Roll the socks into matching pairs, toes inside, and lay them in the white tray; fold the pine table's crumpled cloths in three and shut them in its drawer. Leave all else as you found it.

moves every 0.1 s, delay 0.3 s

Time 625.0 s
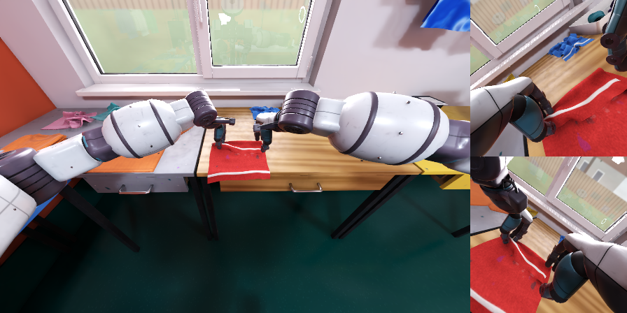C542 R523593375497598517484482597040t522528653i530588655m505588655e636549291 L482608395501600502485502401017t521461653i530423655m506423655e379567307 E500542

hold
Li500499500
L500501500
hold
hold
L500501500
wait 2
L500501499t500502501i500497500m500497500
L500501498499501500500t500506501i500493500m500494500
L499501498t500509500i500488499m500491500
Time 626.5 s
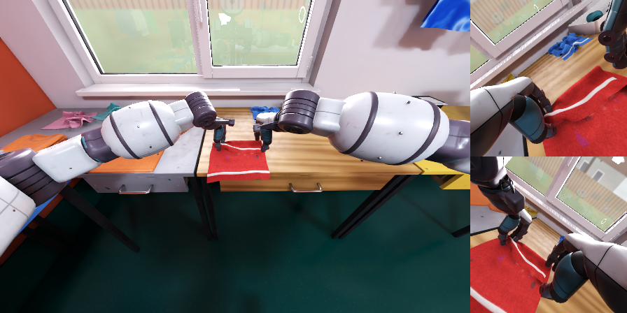C542 R523593375497598517484482597040t522528653i530588655m505588655e636549291 L482609394500600501484502401032t521468653i530415654m505416655e378567307 E500542

L500500497500501500500
L499500497500502500500i500500501
Li500502501
L499500498500501500500i500504501
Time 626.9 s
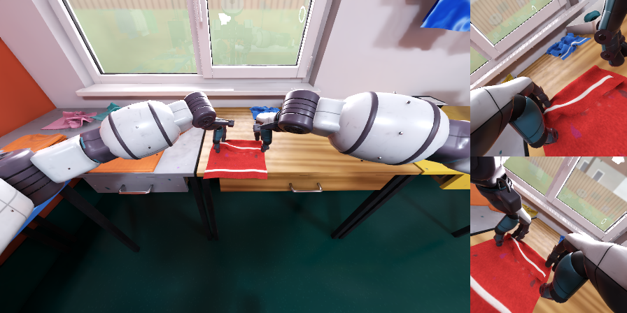C542 R523593375497598517484482597040t522528653i530588655m505588655e636549291 L482609393500600502482502402052t521476653i530400654m505408655e377567307 E500542

L499500497500501500500i500506500
L499500497499502500500i500506500
L499500498
hold
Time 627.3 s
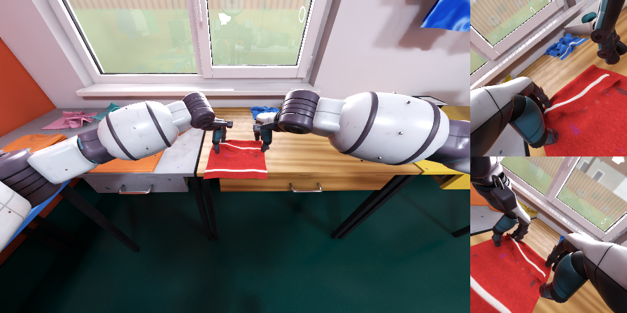C542 R523593375497598517484482597040t522528653i530588655m505588655e636549291 L482609392500600502480502402051t521476653i530403655m505408655e377567306 E500542

hold
hold
L500495500501500500500
L500490499
L500484499502500499500
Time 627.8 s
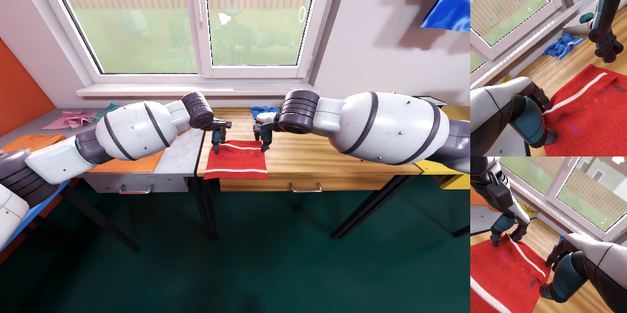C542 R523593375497598517484482597040t522528653i530588655m505588655e636549291 L481609391500600501479501402048t521476653i530407655m505408655e376567306 E500542

L499481498502500499500
L497478494503500499500e492490497
L495478489504499499500e489489494
L492480484505498499500
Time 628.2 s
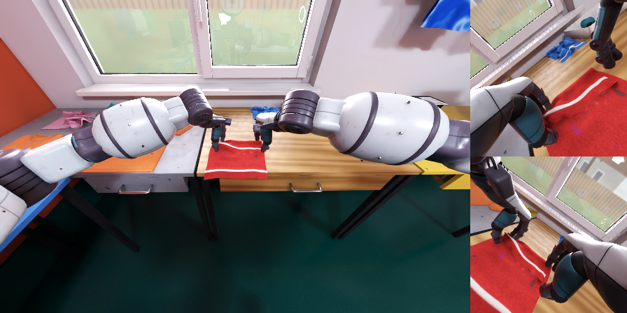C542 R523593375497598517484482597040t522528653i530588655m505588655e636549291 L481604391501600503479503402048t521476653i530408655m505408655e375566305 E500542

L491483482505498499500
L492488484504498500500
L493492488503499500500
L496497493
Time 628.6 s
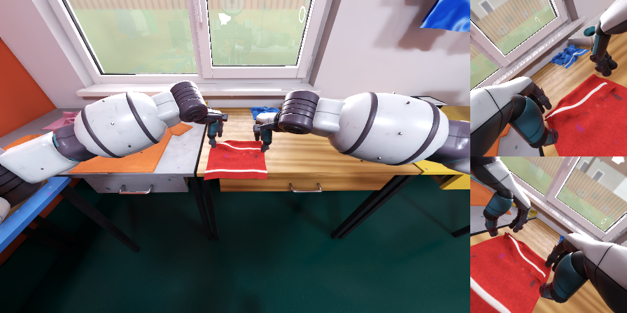C542 R523593375497598517484482597040t522528653i530588655m505588655e636549291 L478595385502599510481511402048t521476653i530408655m505408655e369563302 E500542

hold
hold
hold
hold
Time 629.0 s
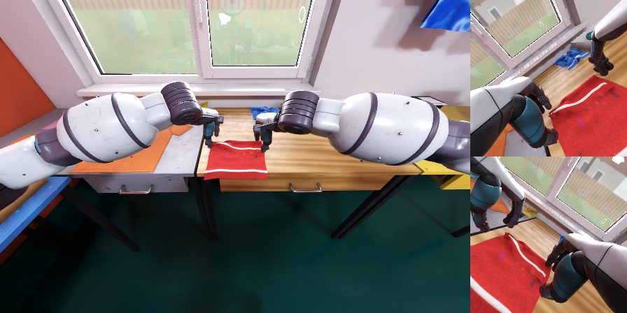C542 R523593375497598517484482597040t522528653i530588655m505588655e636549291 L476593382502599513482514403048t521476653i530408655m505408655e366562299 E500542

R496500499499497500500t500501500i500499500m500499500 L500500503501502500500t500499500i500502500m500502500
R492501497498494500500 L499501507503504499500t500495500i500505500m500505500
R488503496497492500500 L497503512504507499500t500492500m500505500
R486504495496490499500e496496505 L496505515505509499500t500495500i500505500m500505500
R484506494496488499500e496495505 L496506516506510498500t500496500i500505500m500505500
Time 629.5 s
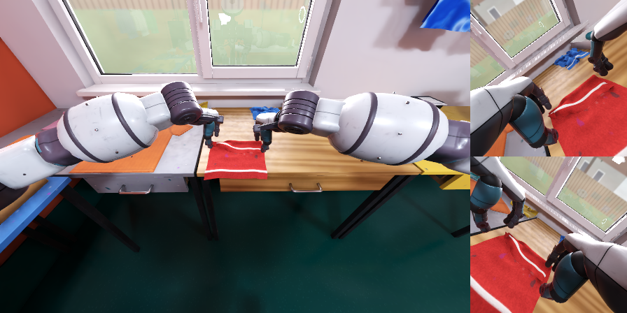C542 R522593374497599516481483597039t522528653i530588655m505588655e636549292 L476593383502599514480514403047t521476653i530409655m505409655e366563299 E500542

R484507494496487499500 L497507516507511497500t500496500i500505500m500505500
R485509494496488499500 L497508515506510497500t500498500i500501500m500501500
R486510495496489499500 L498510512505508498500t500494498i500503499m500502499
R488512496497491499500 L498511509505506498500t500501500i501500500m500501500e494503493
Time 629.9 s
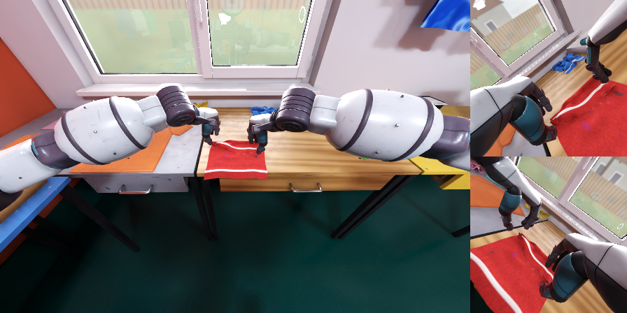C542 R516595372496599511466489593038t522528653i530587655m505587655e634547294 L475595389507598521468522408034t521469653i530415655m506416655e363565295 E500542

R490513497497492499500 L499511506504505498500t500498500i500502500m500502500
R491514497498493499500 L499512504503504498500t500496500i500504500m500502500
R492515498498494499500 L500513503503503498500t500500501i499500500m500499500
R493516499498495499500 L500515502502502499500t500502500i500499500m500499500
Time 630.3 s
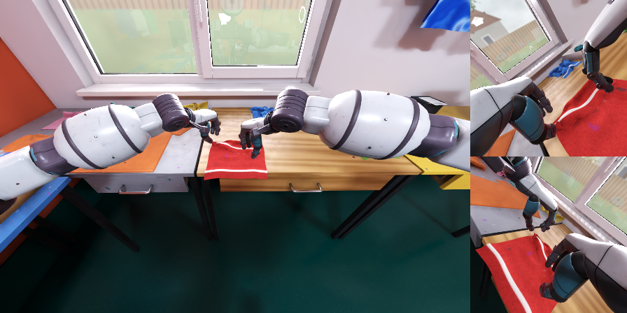C542 R511600370497600505452494588038t522528653i530587655m505587655e631548296 L475599394512596527459529414028t521466653i530418654m506418654e361566293 E500542

R495515499498496499500 L500514501501502499500
R497512500 L501511500t500501500
R499510500500499500500 L501508500501500500500
R499506500500499500500e499499501 L501504500
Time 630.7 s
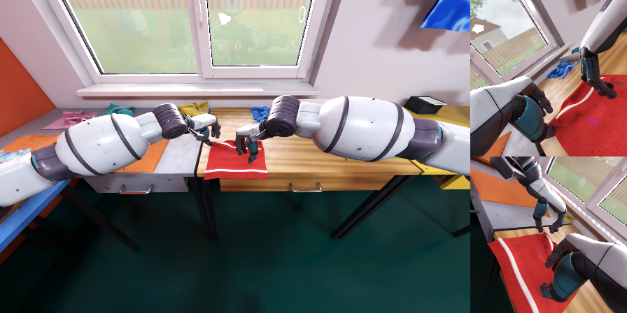C542 R508605369498600502446497584038t522528653i530587655m505587655e629550298 L475603396515594529456533416027t521465653i529419654m506418654e360569291 E500542

hold
R500499500 L500500500
hold
hold
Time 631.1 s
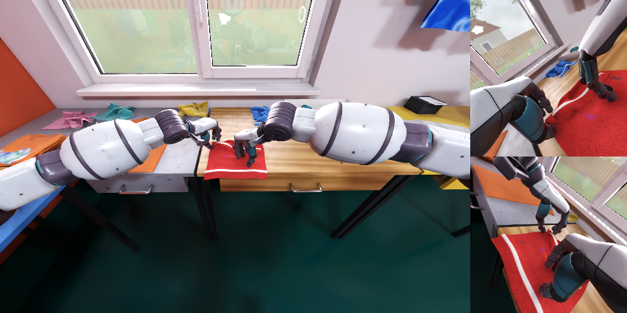C542 R507610369499600501443498582038t522528653i530587655m505587655e628551298 L475607396516594530455534417028t521466653i530418654m506418654e360571291 E500542

R500500500
R500501500
R500502500
R500502500
R500502500
